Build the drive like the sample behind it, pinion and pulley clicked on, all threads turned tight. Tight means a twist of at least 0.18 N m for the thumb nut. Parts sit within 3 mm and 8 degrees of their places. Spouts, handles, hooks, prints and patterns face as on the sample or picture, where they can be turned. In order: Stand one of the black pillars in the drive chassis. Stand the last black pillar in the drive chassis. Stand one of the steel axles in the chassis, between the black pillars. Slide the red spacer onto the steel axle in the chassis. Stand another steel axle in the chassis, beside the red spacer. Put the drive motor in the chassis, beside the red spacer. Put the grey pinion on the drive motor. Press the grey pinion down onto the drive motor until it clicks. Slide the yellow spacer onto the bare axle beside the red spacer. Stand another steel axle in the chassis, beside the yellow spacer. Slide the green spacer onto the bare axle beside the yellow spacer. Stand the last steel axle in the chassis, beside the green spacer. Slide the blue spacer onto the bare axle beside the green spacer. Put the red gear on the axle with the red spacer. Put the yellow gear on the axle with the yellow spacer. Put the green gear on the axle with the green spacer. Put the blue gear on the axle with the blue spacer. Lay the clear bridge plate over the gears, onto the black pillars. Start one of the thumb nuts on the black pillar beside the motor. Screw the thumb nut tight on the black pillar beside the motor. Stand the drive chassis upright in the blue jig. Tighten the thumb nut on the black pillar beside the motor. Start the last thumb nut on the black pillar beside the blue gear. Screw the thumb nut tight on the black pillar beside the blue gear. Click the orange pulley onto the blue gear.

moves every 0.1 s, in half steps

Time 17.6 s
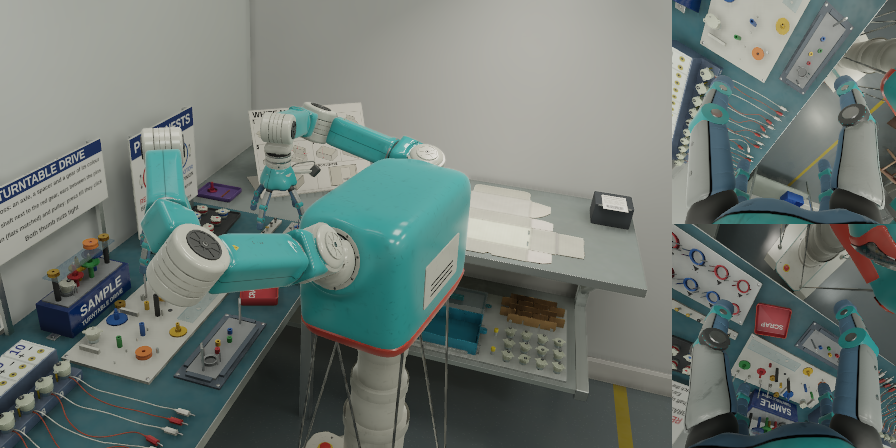C528 R471671587500600501450501414126t500427623i572500623m500572623r428500623e490636653 L427655512499600500550501586126t500573623i573500623m500427623r427500623e450622446

R502498499 L502498499
B500500503
B500500511
B500500523
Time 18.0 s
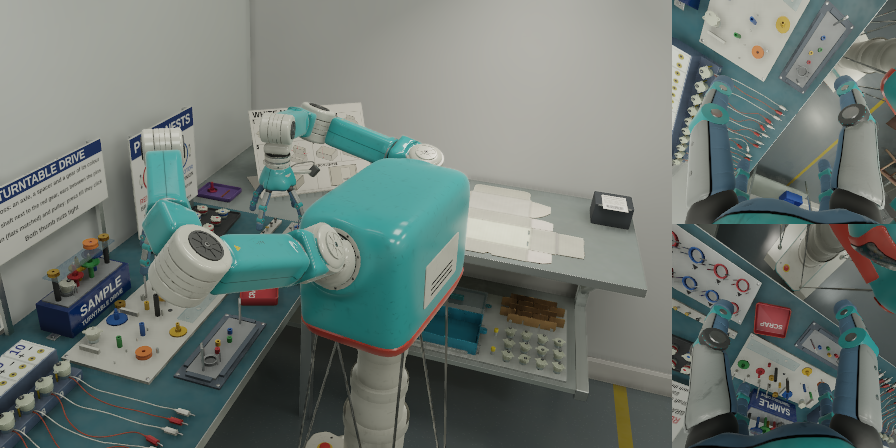C528 R470671586500600501451501413126t500427623i572500623m500572623r428500623e490636653 L427655510500600500549501587126t500573623i573500623m500427623r427500623e451622446

B500500536
B500502546
R499498498 L501498497 B500503554
B500504562
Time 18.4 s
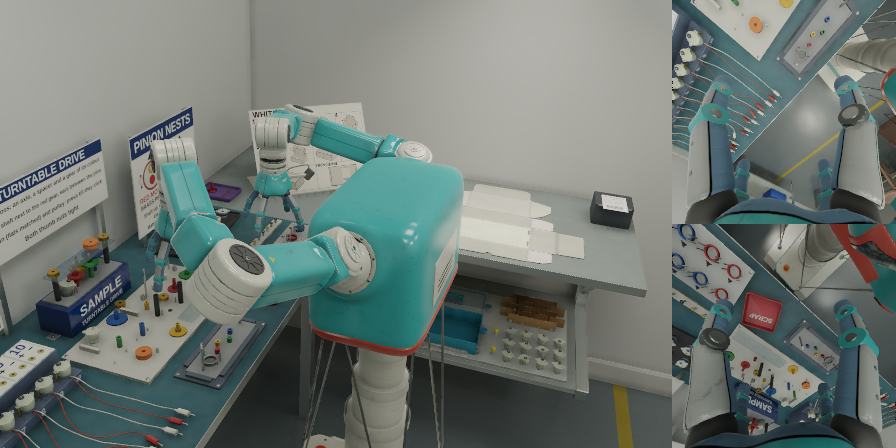C528 R468671578500600501464501407126t500427623i572500623m500572623r428500623e479636648 L436655496500600500536501593126t500573623i573500623m500427623r427500623e467622437

B501506569
B501508573
L500498500 B500510575
B500512576
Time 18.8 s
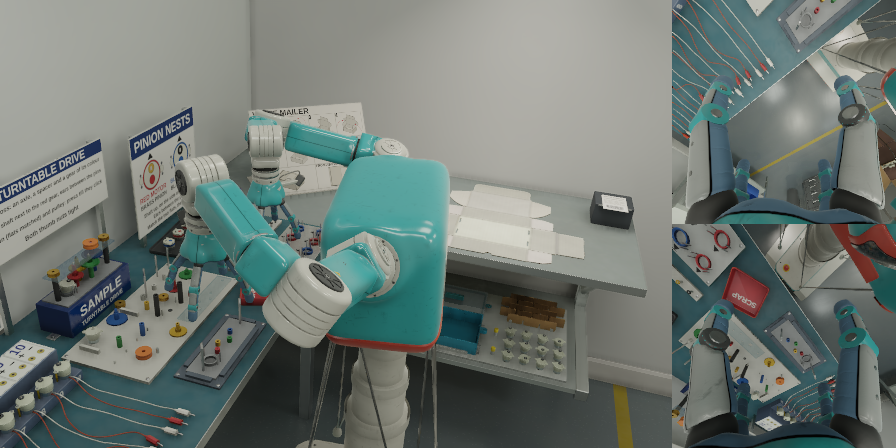C528 R466671564500600501485501401126t500427623i572500623m500572623r428500623e461636635 L453655478500600500515501599126t500573623i573500623m500427623r427500623e495622426

B500514577
B500517575
B500519572
B501521568
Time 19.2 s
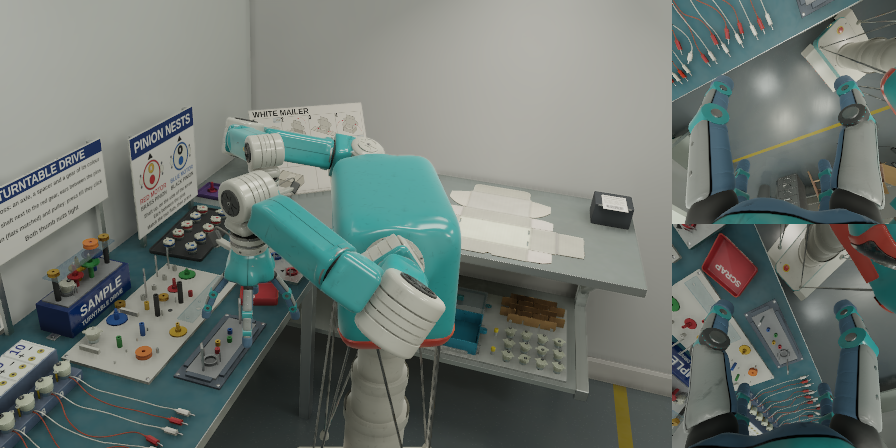C528 R467671550499600501507501400126t500427623i572500623m500572623r428500623e447636618 L473655463500600499493501600126t500573623i573500623m500427623r427500623e525622422

B502523562
B504525555
L499498498 B504527544
B504528528
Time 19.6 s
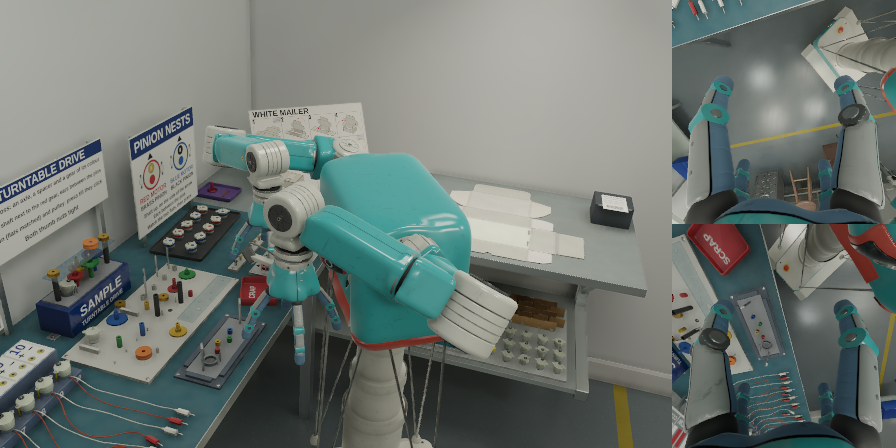C528 R469671540499600501523501403126t500427623i572500623m500572623r428500623e438636603 L488655455500600500478500597126t500573623i573500623m500427623r427500623e550623424

B504529518
B504530512
L503498501 B499531501
L499498503 B486531498
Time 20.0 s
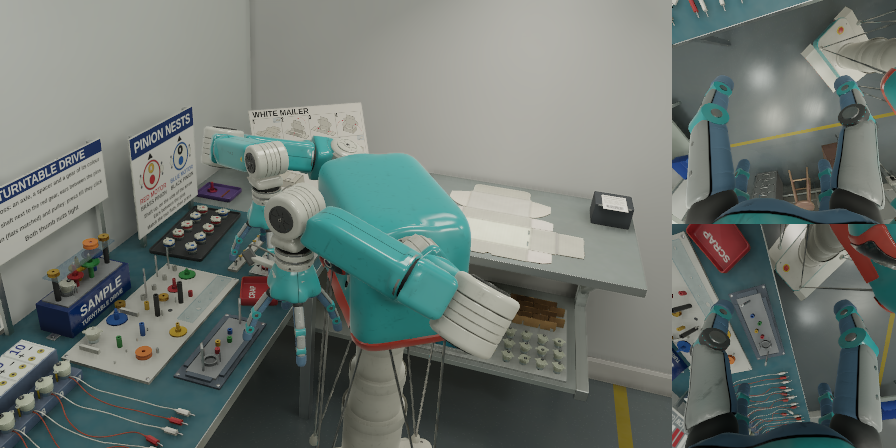C528 R469672541500600501521501402126t500427623i572500623m500572623r428500623e437636602 L487655456500600500479500598126t500573623i573500623m500427623r427500623e551623424

L501496504 B469529515
B457526527
B452525526
L501498502 B453524526
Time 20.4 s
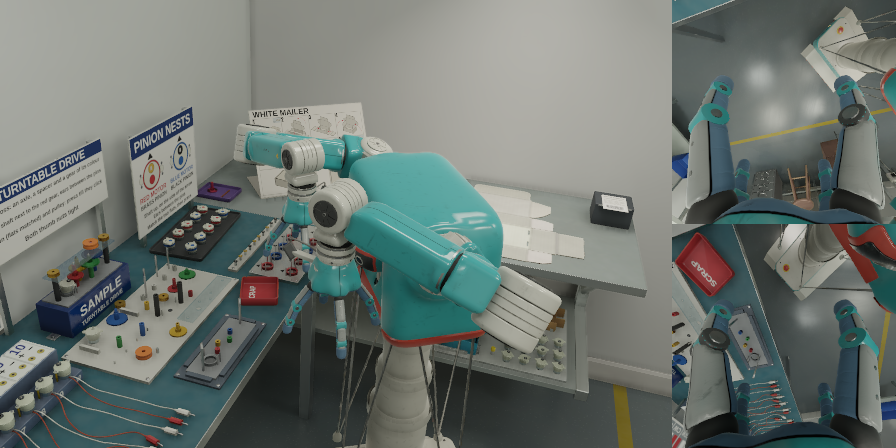C528 R488671546499600501521501402126t500427623i572500623m500572623r428500623e455636607 L506655460500600499479501598126t500573623i573500623m500427623r427500623e565622427

B461523526
B474523526
hold
B498523521
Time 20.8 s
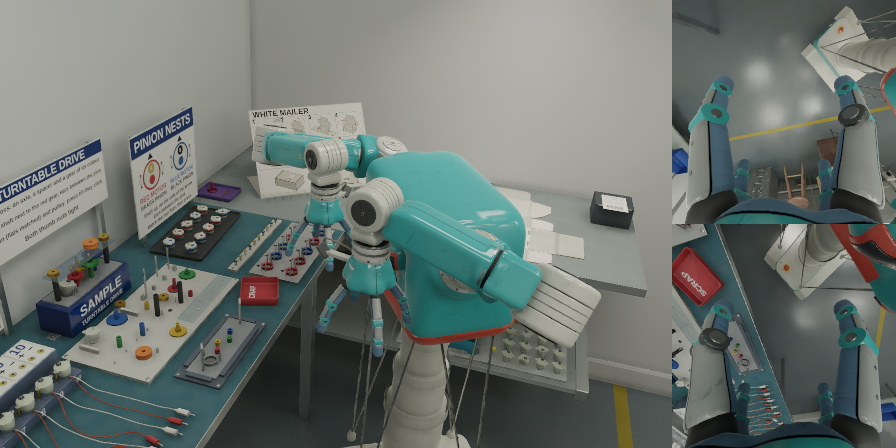C528 R498671545499600500524501403126t500427623i572500623m500572623r428500623e466636608 L519655461500600499476501597126t500573623i573500623m500427623r427500623e579622430

B502523500
B502523477
L501496504 B502523462
R501498502 L498498501 B501522455
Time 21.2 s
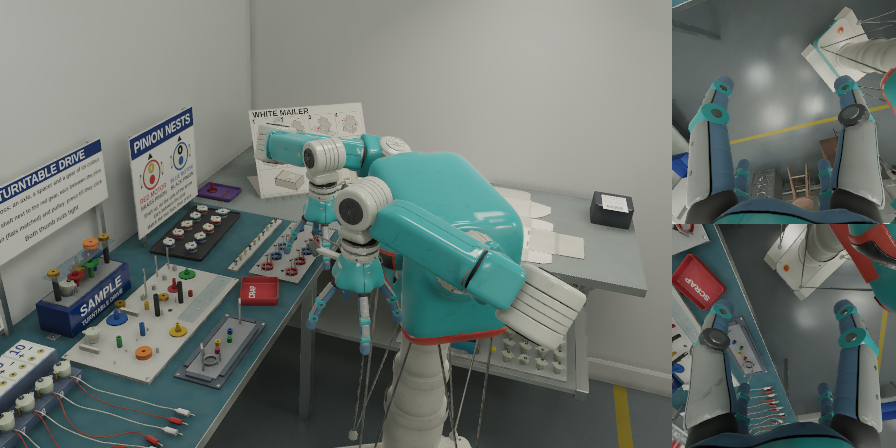C528 R496671549499600501518501402126t500427623i572500623m500572623r428500623e467636611 L512655463500600499482501598126t500573623i573500623m500427623r427500623e574622429

R498498501 B501521450
B501520444
B501518440
L500498500 B502516435
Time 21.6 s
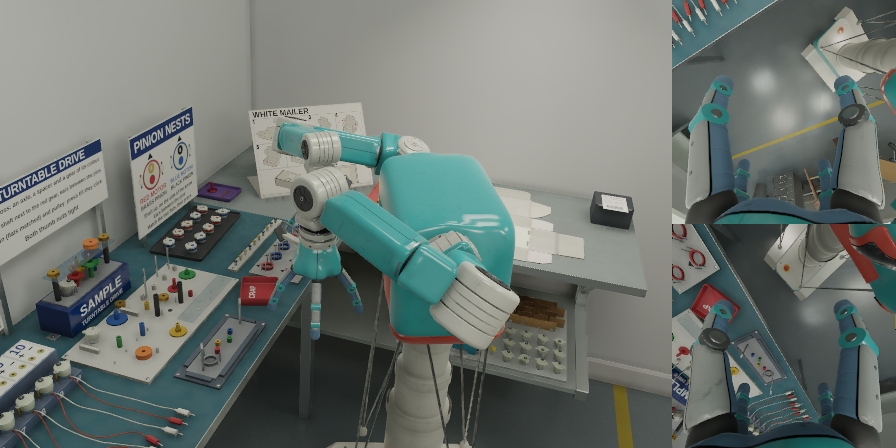C528 R495671560499600501500501400126t500427623i572500623m500572623r428500623e477636625 L495655473500600499500501600126t500573623i573500623m500427623r427500623e551622428

B502515430
L499498503 B502513422
B503511420
R501498502 B504509421
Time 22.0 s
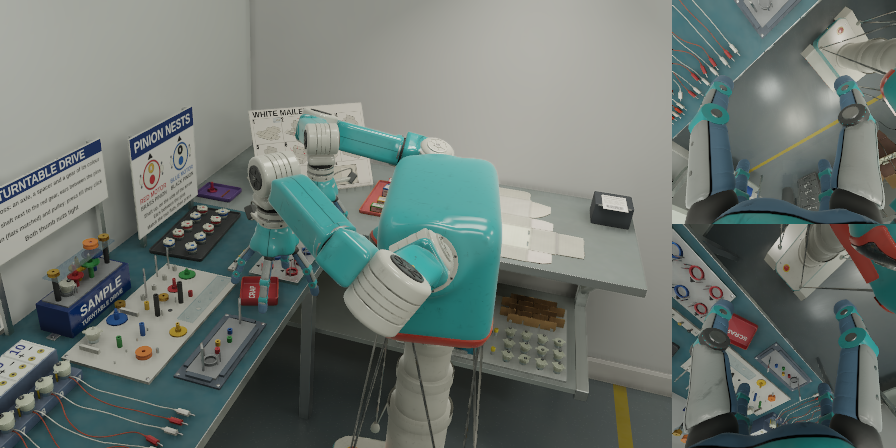C528 R495671574500600501478501402126t500427623i572500623m500572623r428500623e491636642 L476655489500600500522501598126t500573623i573500623m500427623r427500623e522622433

B504507417
L498498501 B503505415
B503503418
B503501422
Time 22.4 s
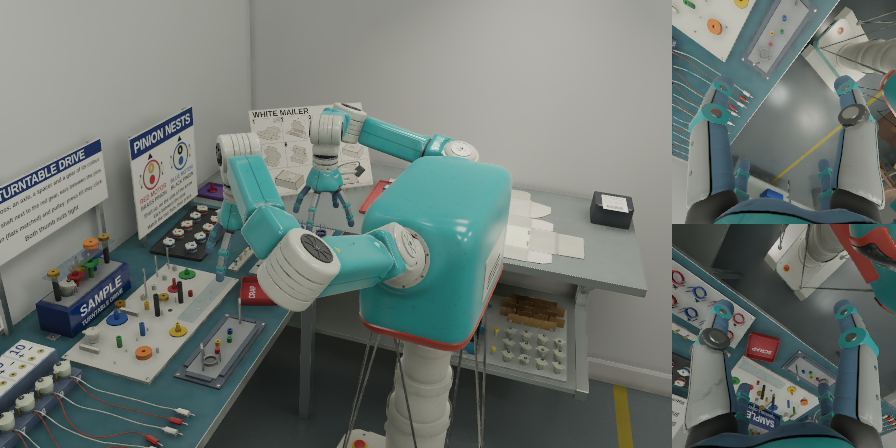C528 R498671589500600501456501410126t500427623i572500623m500572623r428500623e510636656 L459655511499600500544501590126t500573623i573500623m500427623r427500623e490622445

B502499425
B502497428
B502494435
B502492443
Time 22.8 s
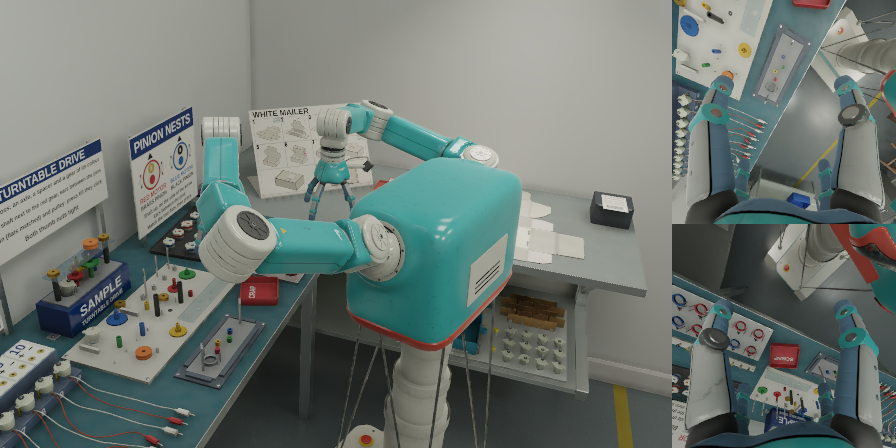C528 R502671601500600501439501421126t500427623i572500623m500572623r428500623e528636664 L449655533499600500561501579126t500573623i573500623m500427623r427500623e466622462

L502498499 B501491450
B500489459
B500487468
B501486474
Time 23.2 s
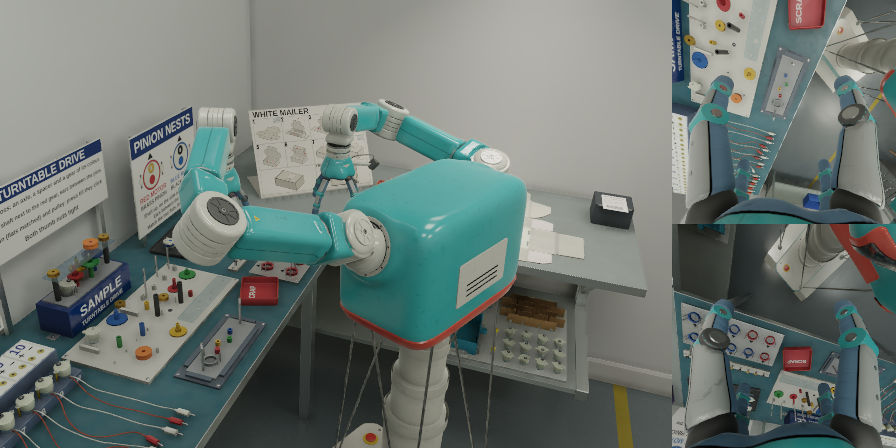C528 R506671607500600501431501428126t500427623i572500623m500572623r428500623e540636667 L445655544499600500570501572126t500573623i573500623m500427623r427500623e453622474

B501485483
R501498497 L499498496
hold
L502496496
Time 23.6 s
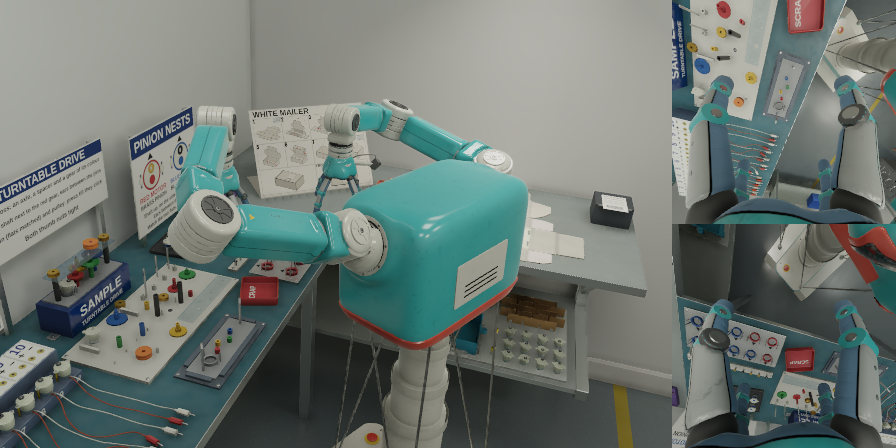C528 R507671607500600501429501429126t500427623i572500623m500572623r428500623e543636667 L445655546499600500571501570126t500573623i573500623m500427623r427500623e451622477

hold
hold
hold
R508498509e512486511 L493502507500504500500t500495500i495500500m500505500r505500500 B500500500
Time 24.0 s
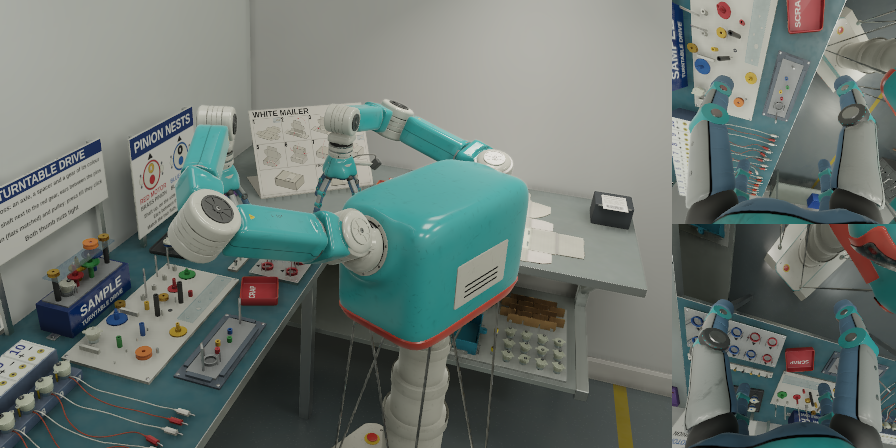C528 R507671607500600501429501429126t500427623i572500623m500572623r428500623e543636667 L445655546499600500571501570126t500573623i573500623m500427623r427500623e451622477

R520498522e530472526 L481504515500508500500t500488500i488500500m500512500r512500500
R539496543e552462544 L476508521500510500500t500488500i488500500m500512500r512500500
R550496562e566476557 L469510529500512500500t500490500i489500500m500511500r511500500
R559498578e576500569 L464512532500516500500t500494500i489500500m500511500r511500500
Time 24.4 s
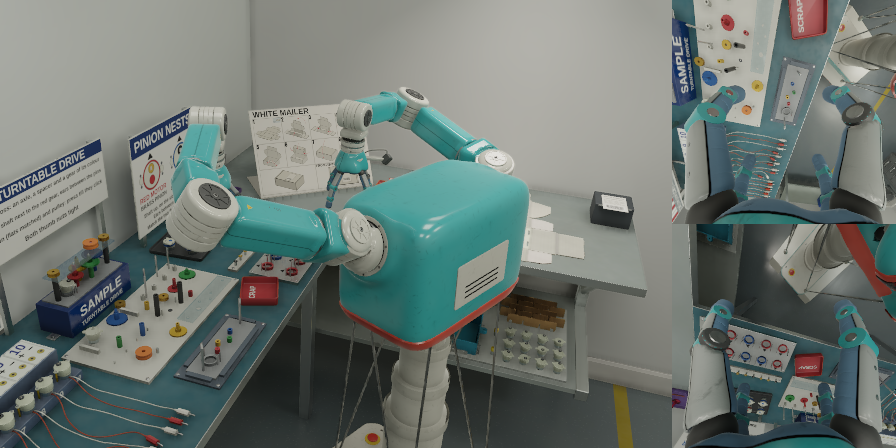C528 R516671618500600501429501430126t500427623i572500623m500572623r428500623e553630675 L439658552500600500577500564104t500559623i559500623m500441623r441500623e449619481

R567500583e584512569 L466512531501518502500t500495500i489500500m500511500r511500500
R568496584 L464510529501518502500t500495500i489500500m500511500r511500500
R568496584 L464512529500518500500t500494500i489500500m500511500r511500500
R566498586500500500500 L464512532500520500500t500493500i489500500m500511500r511500500
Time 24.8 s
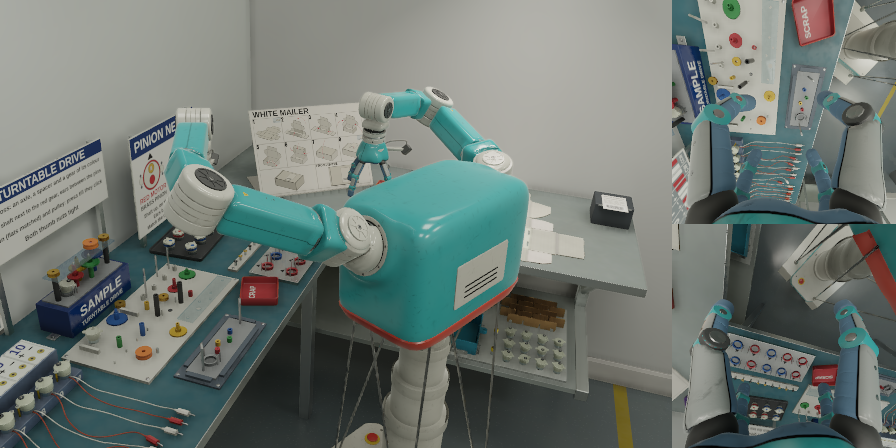C528 R530671637500600501429500430126t500427623i572500623m500572623r428500623e573632689 L431661559500600500585500552085t500552624i546500624m500454624r454500624e446616488

R568498584 L466512531501520502500t500492500i488500500m500512500r512500500
R568496584 L466510531501520502500t500491500i488500500m500512500r512500500
R568496584 L466510531500520500500t500491500i488500500m500512500r512500500
R568498584 L466512531500522500500t500490500i487500500m500513500r513500500
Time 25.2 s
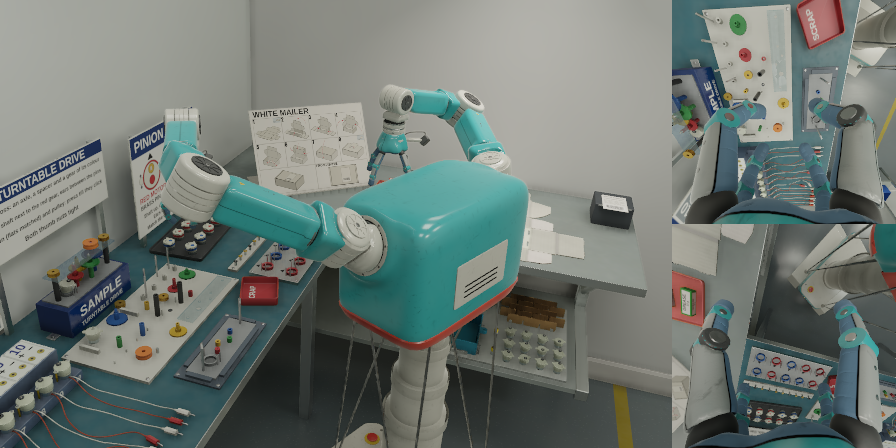C528 R544671655500600500429500430126t500427623i572500623m500572623r428500623e597636696 L423664566500600500592500539061t500542624i533500624m500467624r467500624e444614496

R568498584500500500500 L466512531501522502500t500488500i487500500m500513500r513500500e490490538
R568498584 L464512529501520502500t500487500i487500500m500513500r513500500
R568498584 L467512530501520502500t500487499i493500499m500507499r507500499
R567498583 L467520530500520500500t500487499i495500499m500505499r505500499
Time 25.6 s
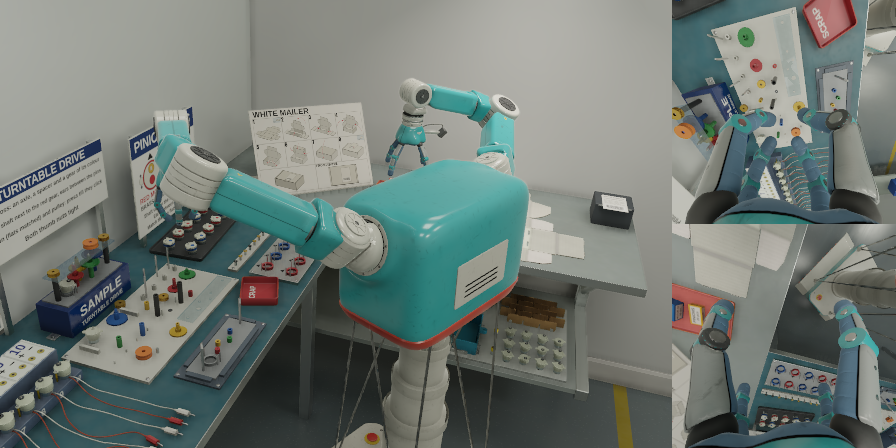C528 R559672674500600500429500430126t500427623i572500623m500572623r428500623e622638695 L415667573500600500597500524034t500527623i520500623m500480623r480500623e441612504

R563496581 L470526528500520500500t500494498i491500496m500509496r509500496
R555496569 L476534521500520500500t500483492i472500484m500528484r528500484
R545496554501500502500 L480538516501518502500t500496501i500500501m500500501r500500501
R529498536 L485542513501518502500t500488495i487500492m500513492r513500492
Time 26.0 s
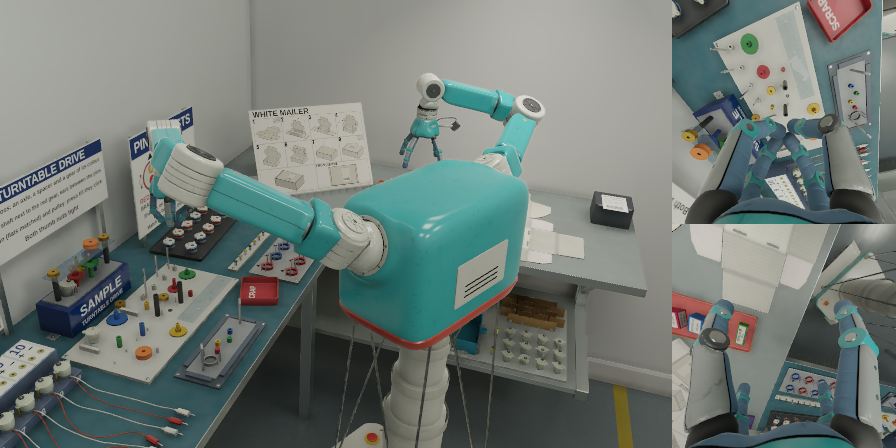C528 R570671687500600500429500430126t500427623i572500623m500572623r428500623e639636688 L410675578500600500599500510011t500515620i509500619m500491619r491500619e438615510

R518498522 L490546507500516500500t500506504i512500506m500489505r488500506
R507498510 L495548503500514500500t500504503
L498548501500512500500t500506504i511500505e495510506
L502546499500508500500
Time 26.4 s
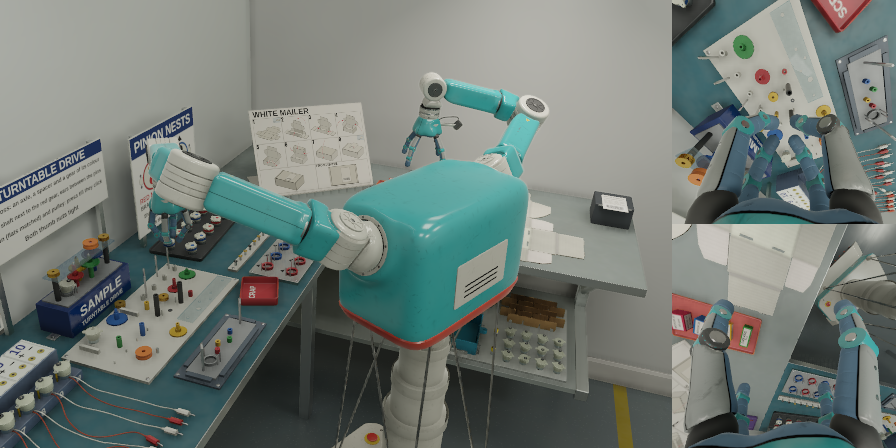C528 R571671689500600500429500430126t500427623i572500623m500572623r428500623e641635687 L409686579500600500600500500022t500518623i517500623m500483622r483500623e436618513

L502546499m500498501
L501548497
L501548497
L502548499
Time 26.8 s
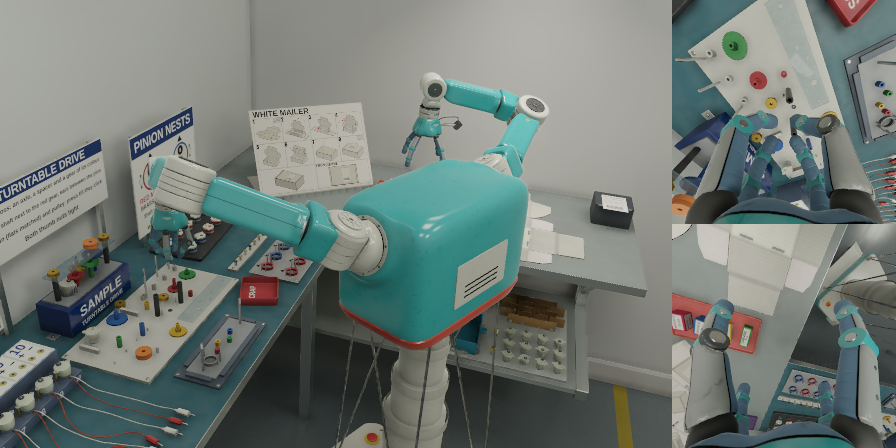C528 R571671689500600500429500430126t500427623i572500623m500572623r428500623e641635687 L409697579500600500600500500023t500518623i518500623m500482623r482500623e435621514

L502548499
L502548499
L502546499
L500534500e495510511
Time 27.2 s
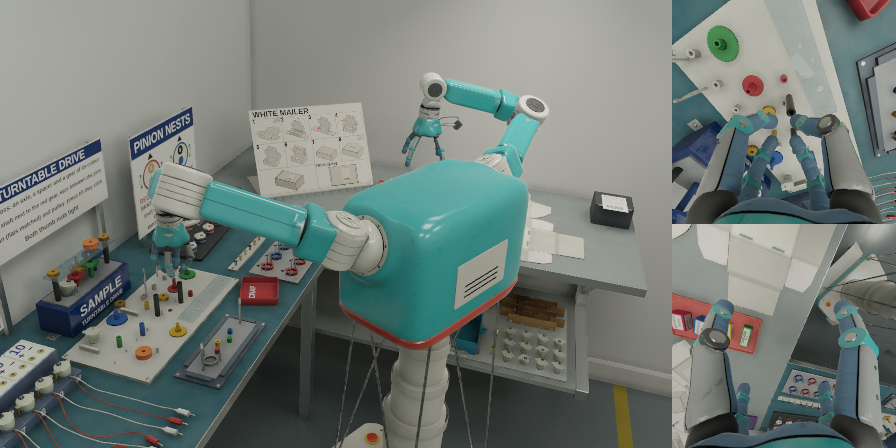C528 R571671689500600500429500430126t500427623i572500623m500572623r428500623e641635687 L409707579500600500600500500023t500518623i518500623m500482623r482500623e433625516

L500520500e498502508
L502508499
L501502497
hold
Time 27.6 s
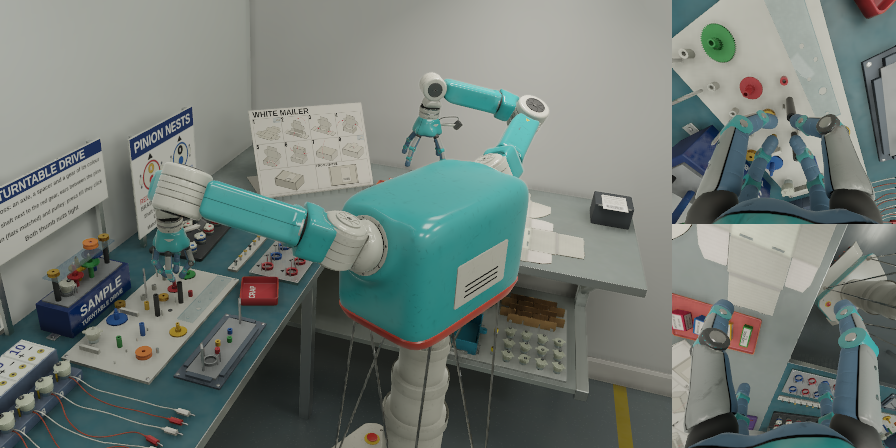C528 R571671689500600500429500430126t500427623i572500623m500572623r428500623e641635687 L409710579500600500600500500023t500518623i518500623m500482623r482500623e433626517

hold
hold
hold
hold
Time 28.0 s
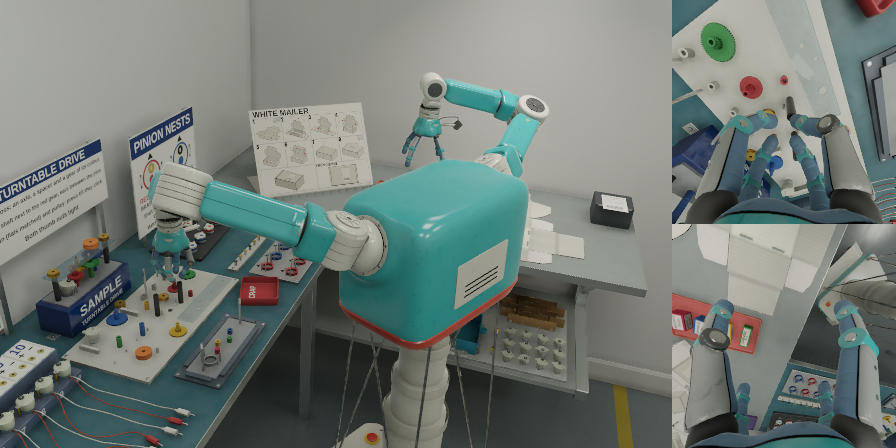C528 R571671689500600500429500430126t500427623i572500623m500572623r428500623e641635687 L409710579500600500600500500023t500518623i518500623m500482623r482500623e433626517

hold
R502496499
R503494498 L502494499
hold
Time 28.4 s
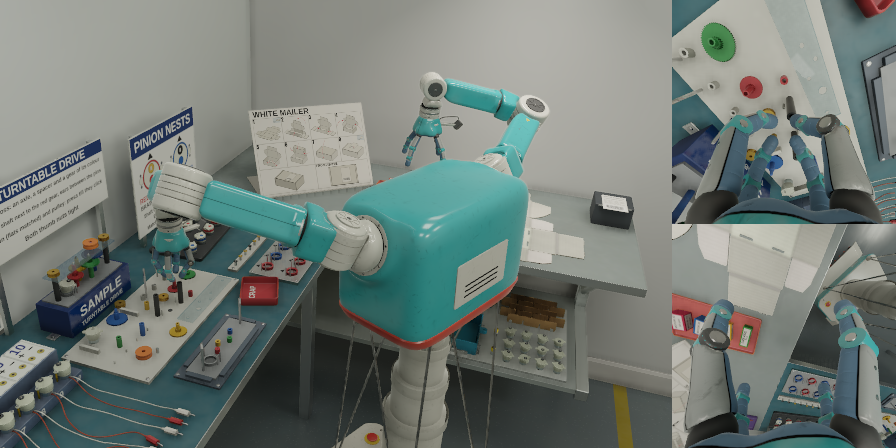C528 R571671689500600500429500430126t500427623i572500623m500572623r428500623e641635687 L409709579500600500600500500023t500518623i518500623m500482623r482500623e433626517

hold
hold
L509504499
L518512498
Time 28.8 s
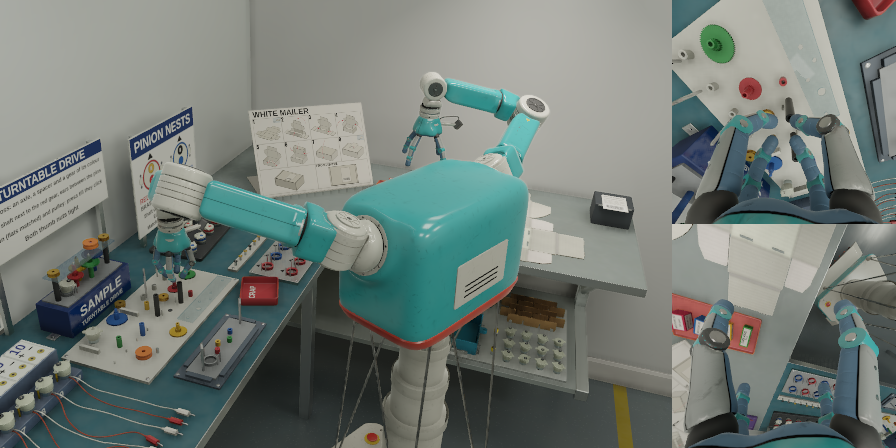C528 R571671689500600500429500430126t500427623i572500623m500572623r428500623e642635687 L410710579500600500600500500023t500518623i518500623m500482623r482500623e433626517

L519520496
L512526496t500495500i496500500m500504500r505500500
L506524498i495500500m500505500
L504516499t500494500m500505500r506500500
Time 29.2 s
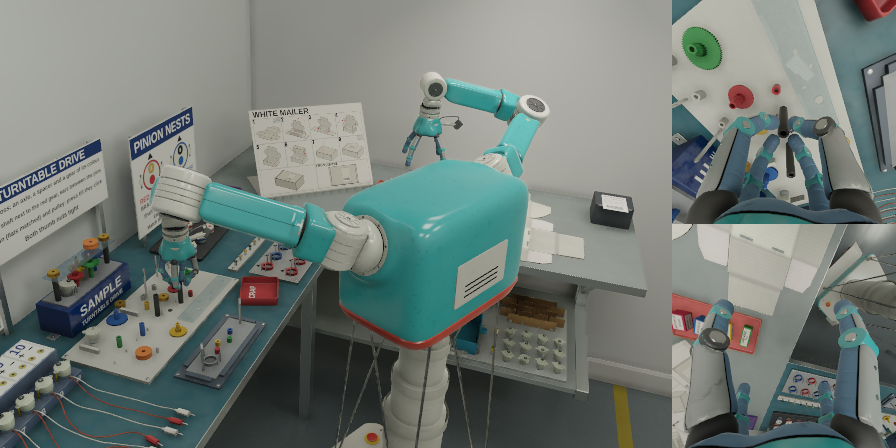C528 R571671689500600500429500430126t500427623i572500623m500572623r428500623e642635687 L412715578500600500600500500016t500514623i515500623m500485623r485500624e432627517

L502508499t500495500i495500500m500505500r505500500
L502500499501500502500t500497498i497500498m500504498r504500498
Lt500492496i488500494m500512494r512500494
Lt500487492i481500489m500520488r520500488
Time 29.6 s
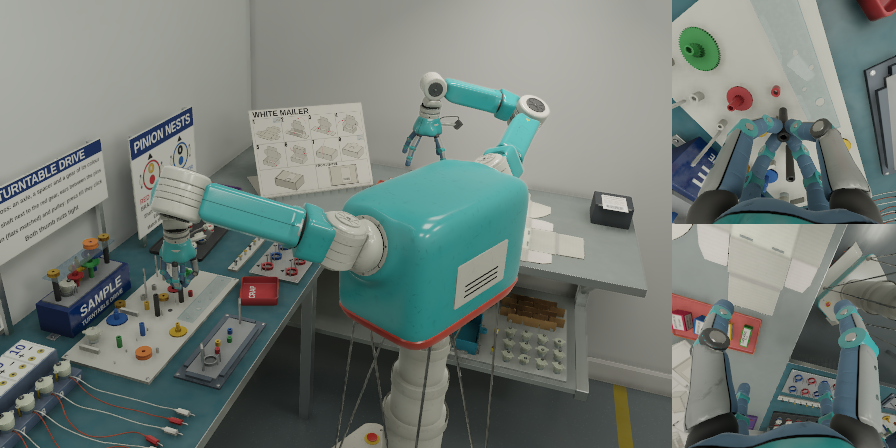C528 R571671689500600500429500430126t500427623i572500623m500572623r428500623e642635687 L412716578500600500600500500008t500510622i511500622m500489622r490500622e432628517

L499498498t500484490i478500486m500523485r523500485
Lt500485491m500522486
L502496499
L502484499
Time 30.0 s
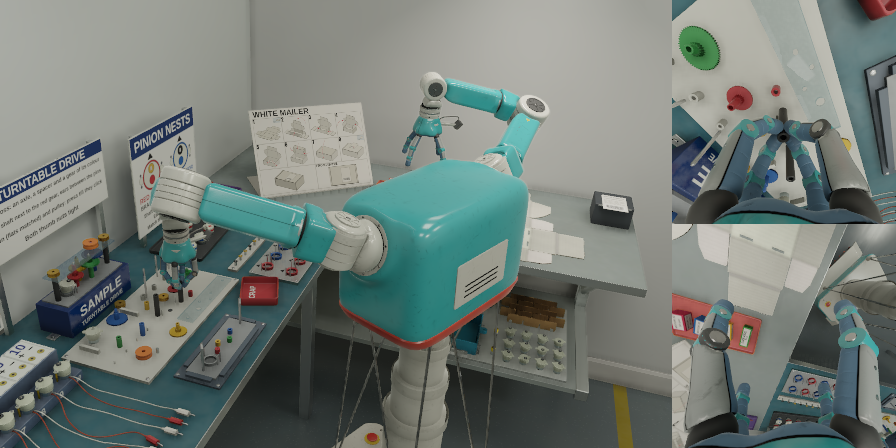C528 R571671689500600500429500430126t500427623i572500623m500572623r428500623e642635687 L412716578500600500600500500006t500509622i510500622m500490622r490500622e432628517

L503470498
L518454490
L538444481
L561444468
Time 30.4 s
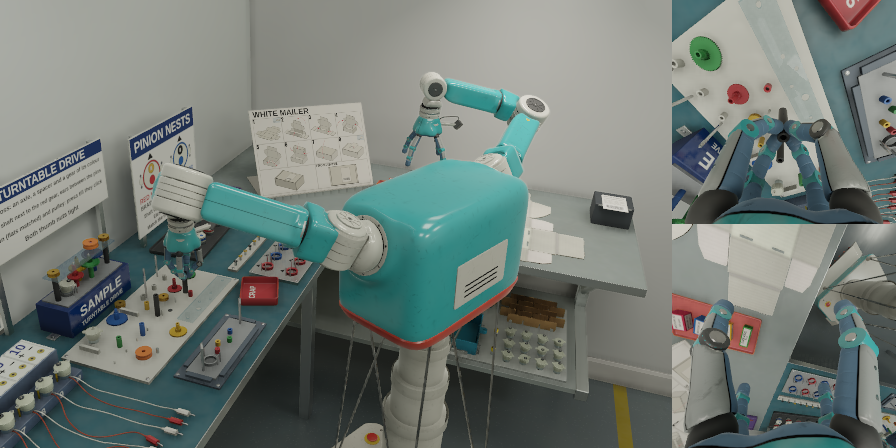C528 R571671689500600500429500430126t500427623i572500623m500572623r428500623e642635687 L417706576499600500600501500006t500509622i510500622m500490622r490500622e434624512

L580452457501500497500e524474440
L588458452
L588462452
L586464453
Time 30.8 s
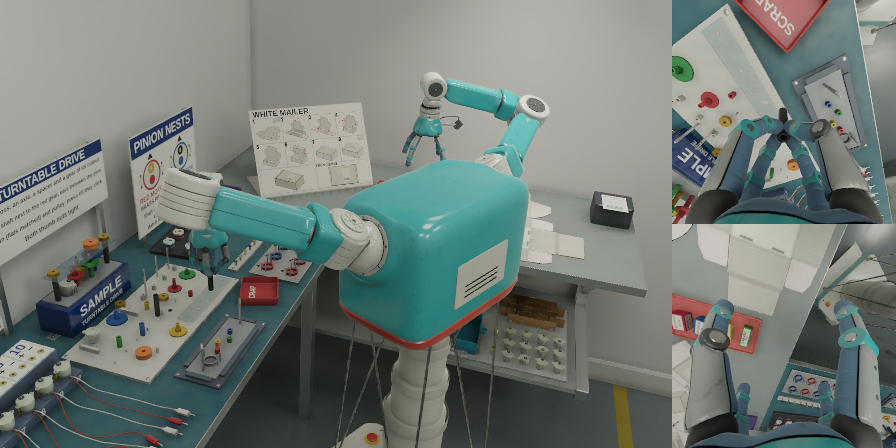C528 R571671689500600500429500430126t500427623i572500623m500572623r428500623e642635687 L436698565500600501600500500006t500509622i510500622m500490622r490500622e439620498

L581466456
L569472462
L556482469
R500498500 L535492481
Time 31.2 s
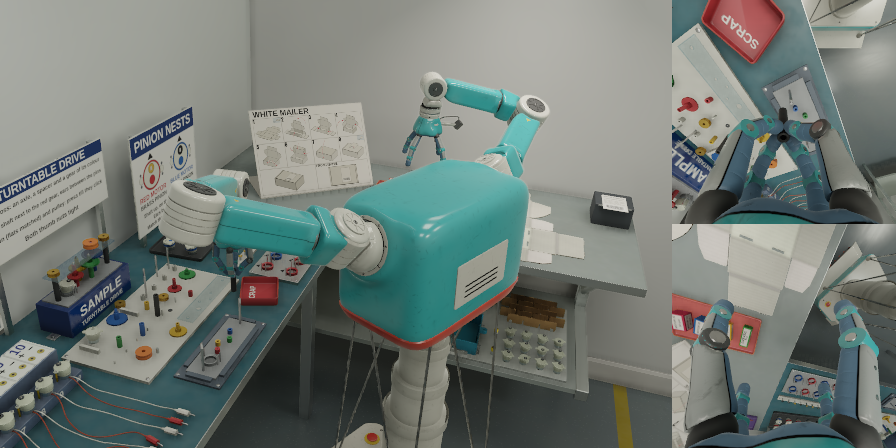C528 R571671689500600500429500430126t500427623i572500623m500572623r428500623e642635687 L449693558500600501600500500006t500509622i510500622m500490622r490500622e443622487

L519500489
hold
L503500498
hold
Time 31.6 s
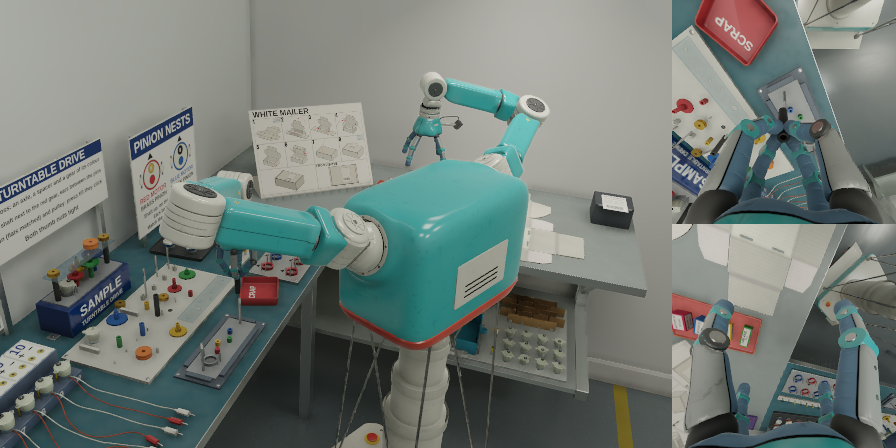C528 R571671689500600500429500430126t500427623i572500623m500572623r428500623e641635687 L451694557500600500600500500006t500509622i510500622m500490622r490500622e444622486

hold
L502498499
hold
hold
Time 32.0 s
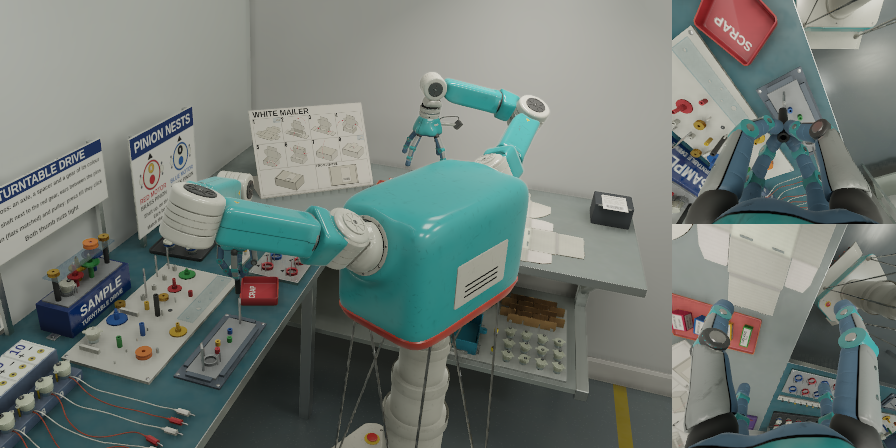C528 R571671689500600500429500430126t500427623i572500623m500572623r428500623e641635687 L451694557500600500600500500006t500509622i510500622m500490622r490500622e444622486

hold
L503506501497500499500
L506512501
L506514501497500499500
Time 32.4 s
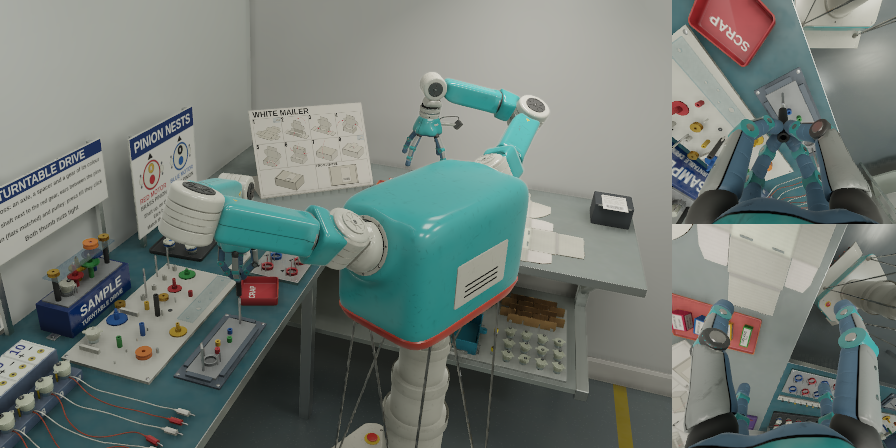C528 R571671689500600500429500430126t500427623i572500623m500572623r428500623e642635687 L451696557500600499600500500006t500509622i510500622m500490622r490500622e443622488

L503514501
L502514499e498494511
L502518499
L502530499
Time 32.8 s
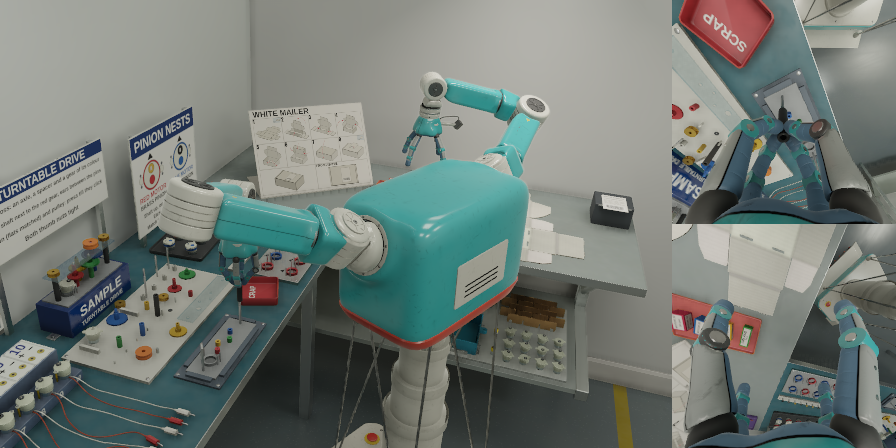C528 R571671689500600500429500430126t500427623i572500623m500572623r428500623e642635687 L452700557500600498600500500006t500509622i510500622m500490622r490500622e442621490

L501544497
L501550497
L502550499
L502544499e485520520
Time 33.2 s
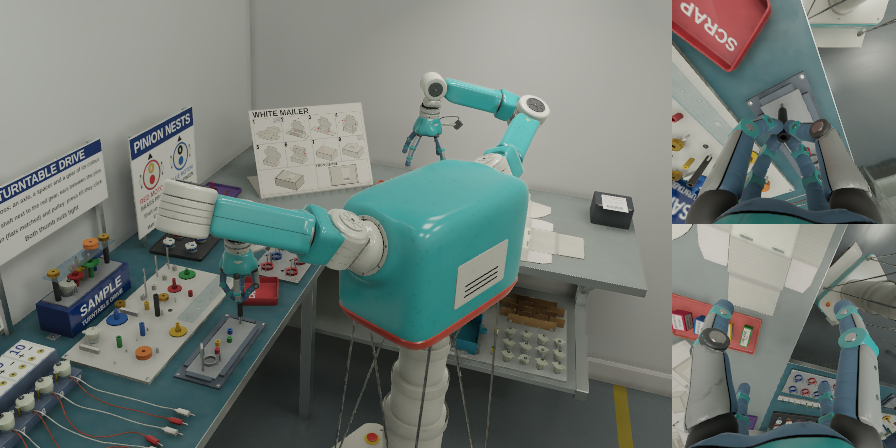C528 R571671689500600500429500430126t500427623i572500623m500572623r428500623e642635687 L452711557501600498600499500006t500509622i510500622m500489622r491500622e439623494

L499534498
L501524497
L502514499t500489493i484501490m500517490r516501490
Lt500496498i494500497m500506497r506500497
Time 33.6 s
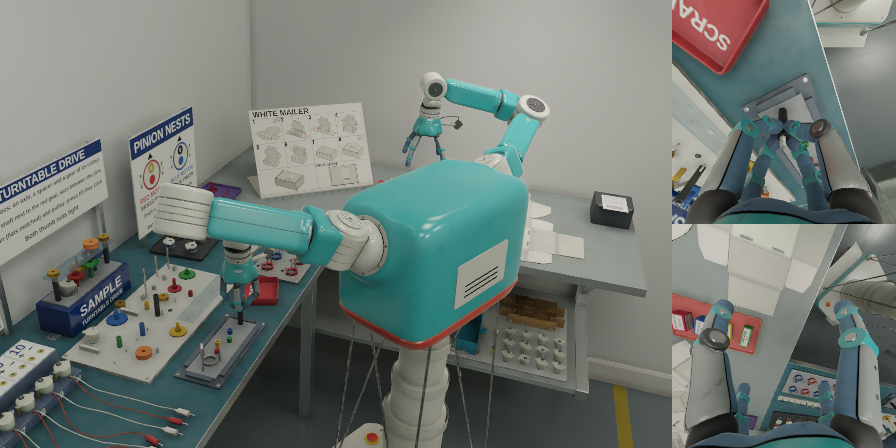C528 R571671689500600500429500430126t500427623i572500623m500572623r428500623e642635687 L452716557500600498600500500007t500509622i510500622m500489622r490500622e437626496

Lt500501500i501500500m500499500r499500500
L501498497t500502500i502500500m500498500r498500500
Lt500503500i503500500m500497500r497500500
Lt500504500i504500500m500496500r496500500
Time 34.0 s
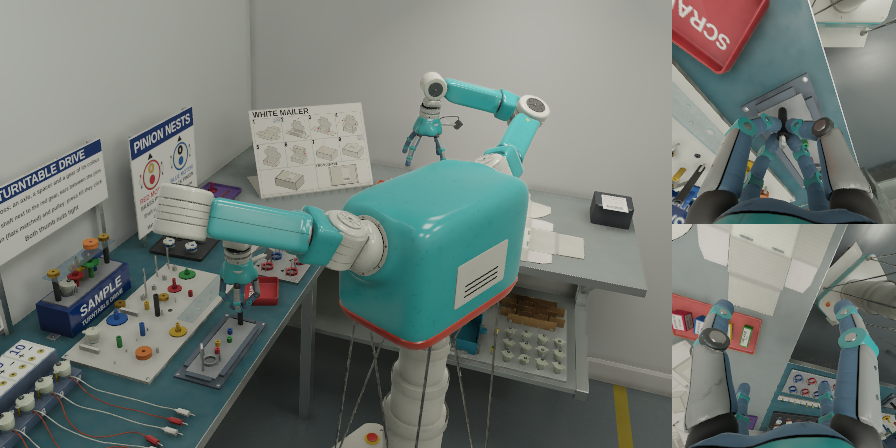C528 R571671689500600500429500430126t500427623i572500623m500572623r428500623e642635687 L451716557500600498600500500012t500512622i513500622m500487622r488500622e437626496

Lt500505500i505500500m500495500r495500500
Lt500505501i505500501r495500501
Li503500501m500497501
Li501500501
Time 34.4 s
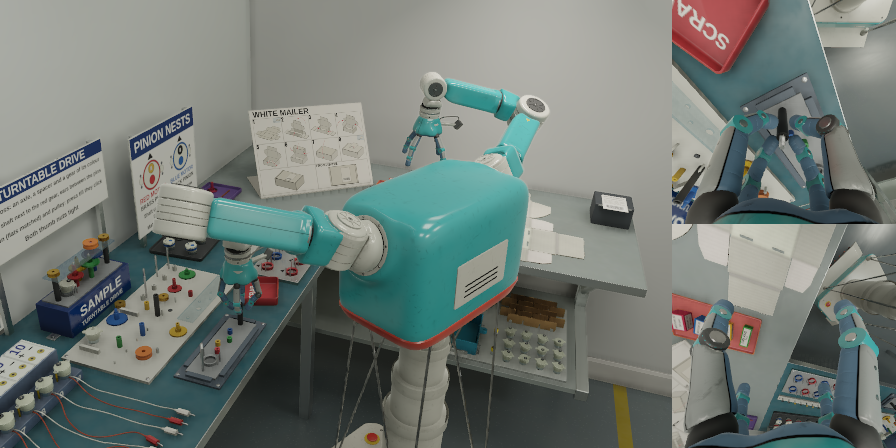C528 R571671689500600500429500430126t500427623i572500623m500572623r428500623e642635687 L451716557501600498600499500022t500517623i518500623m500482623r483500623e437626496

hold
Lr499500500
hold
hold
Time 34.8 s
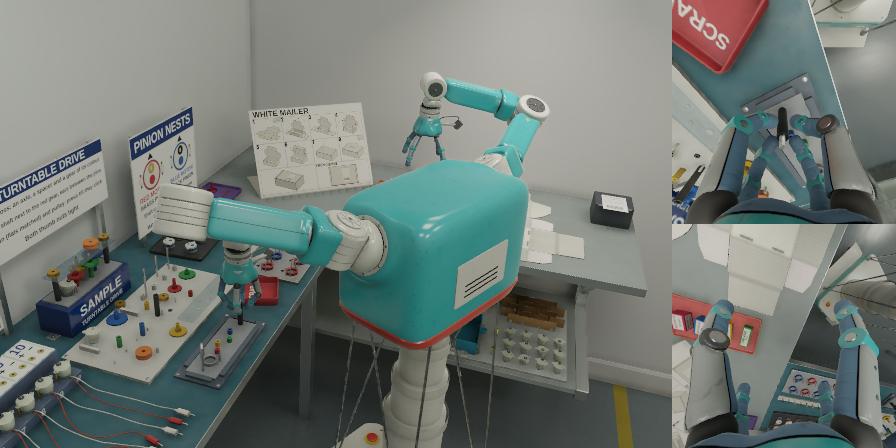C528 R571671689500600500429500430126t500427623i572500623m500572623r428500623e642635687 L451716557501600498600499500023t500518623i518500623m500482623r482500623e437626496

L500486500
L500472500
L498448501
L487434502
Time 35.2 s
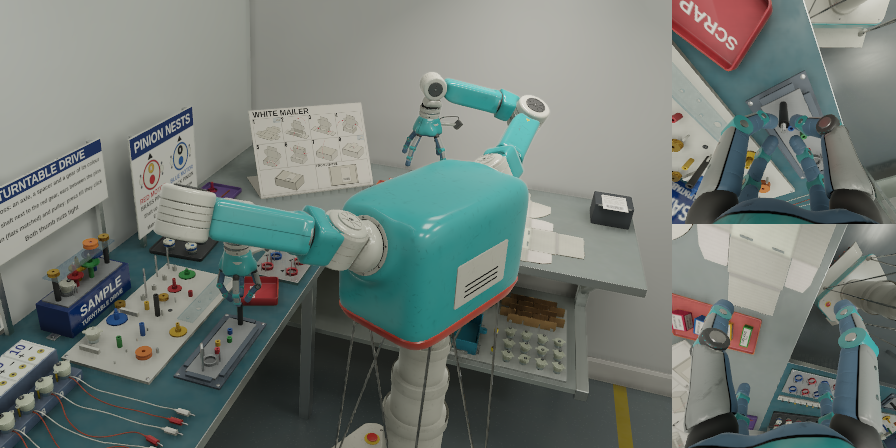C528 R571671689500600500429500430126t500427623i572500623m500572623r428500623e642635687 L451709557500600498600500500023t500518623i518500623m500482623r482500623e439625493

L453446506
L422468510
L404490513501500502500
L399502512
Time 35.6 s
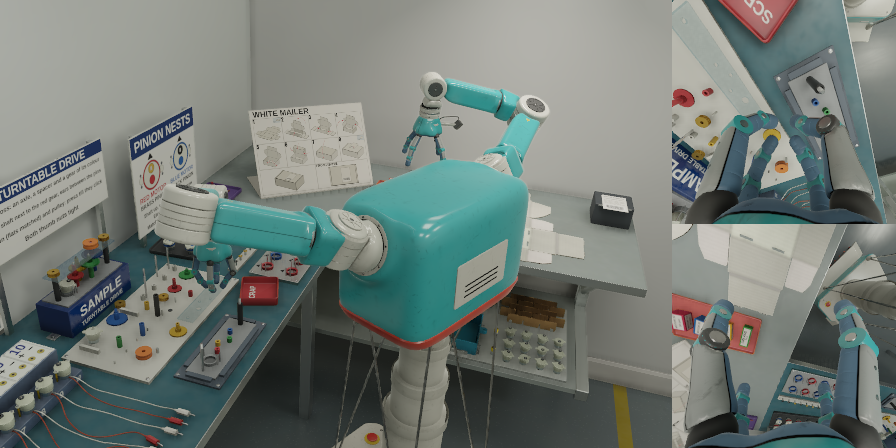C528 R571671689500600500429500430126t500427623i572500623m500572623r428500623e642635687 L434703559500600499600500500023t500518623i518500623m500482623r482500623e440625491

L399506512e488500528
L399506512501500502500e487498533
L401504512
L409506512
